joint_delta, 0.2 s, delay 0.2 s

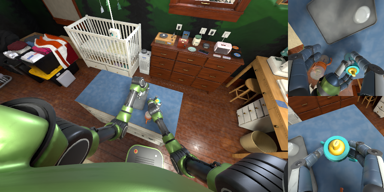R joints -34 3 85 -21 -33 146, 586 -18 113, 63 -35 -69, -48 -88 1, 57, tips 0 -36 145, 12 38 147, -12 38 147. L joints -9 16 92 16 -76 153, 592 116 182, -7 5 -100, 80 -59 -9, 76, tips 0 48 145, 12 -46 147, -12 -46 146. Torso joints 732. Base. Camera 103 14 944, 53 10 -84, 19 -98 0

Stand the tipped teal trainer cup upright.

R498501480482521520485t500525493i500481496m500479496 L500500500500500500501t500500500i500500500m500500500
